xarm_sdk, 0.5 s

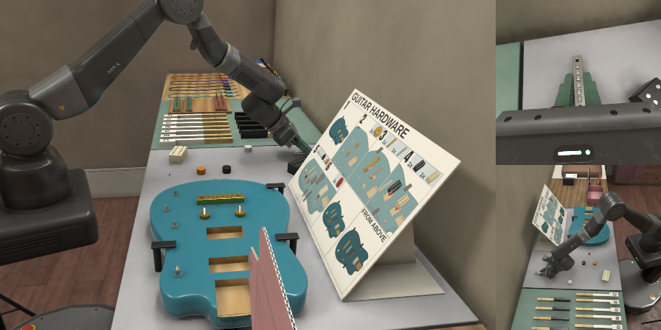R 815 0 818, 68 -28 -67, -38 -92 0, 14. Camera 149 -920 1303, 40 81 -43, 90 -44 2
arm.set_servo_cartesian([815.1, 0.3, 818.2, 179.8, -47.7, -22.3])
arm.set_gripper_position(112)

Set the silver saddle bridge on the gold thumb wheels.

arm.set_servo_cartesian([813.5, -1.3, 853.1, 181.0, -49.5, -22.2])
arm.set_gripper_position(1)
